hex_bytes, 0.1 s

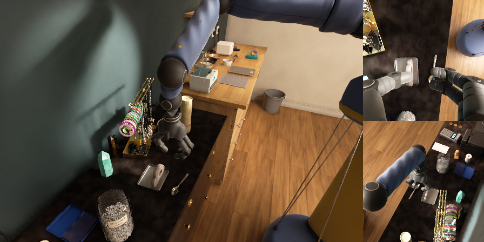R -19 593 641, 3 100 9, 92 1 -39, 37, tips 0 -35 161, 15 25 160, -15 24 160. Camera 1540, 1 56 83, 100 -3 0

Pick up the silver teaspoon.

82F85C8167F87E381AD248008138008007F2800800800800
